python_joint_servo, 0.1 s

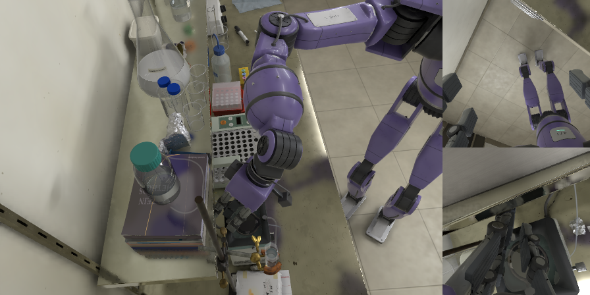R joints 115 63 -81 81 -110 79 -53, 780 -238 1069, 45 -26 -86, -89 -22 -40, 14. L joints 155 72 -90 101 128 -102 64, 476 110 1303, 0 0 -100, 0 -100 0, 128. Torso joints 436. Camera 961 14 1787, -36 -45 -82, -67 74 -11
right.servo_j([2.005, 1.094, -1.420, 1.406, -1.926, 1.386, -0.921])
right.gripper.move(0.014)
left.servo_j([2.703, 1.253, -1.573, 1.759, 2.242, -1.786, 1.110])
left.gripper.move(0.128)
torso.move(0.436)

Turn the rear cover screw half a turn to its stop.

right.servo_j([2.005, 1.093, -1.421, 1.406, -1.927, 1.385, -0.920])
right.gripper.move(0.007)
